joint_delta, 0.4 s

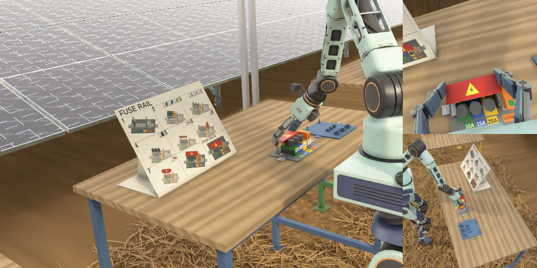R joints 40 39 -1 119 -73 -26 -144, 518 -274 909, 62 1 -78, 1 -100 0, 114. Torso joints 405. Base. Camera -370 1098 1491, 65 -69 -32, -74 -66 -8

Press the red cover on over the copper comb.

R493529497483525497478491
